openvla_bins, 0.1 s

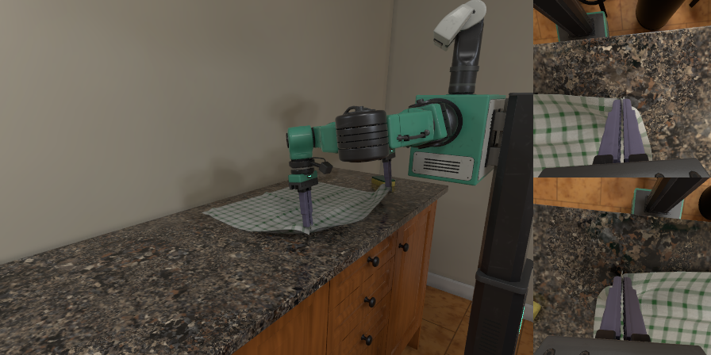R 480 24 1317, 11 98 14, -67 18 -72, 3. L 113 122 921, 12 98 14, -67 18 -72, 3. Camera 405, 0 -97 -24

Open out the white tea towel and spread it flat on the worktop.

138 139 122 125 129 124 17 138 139 122 124 129 124 18
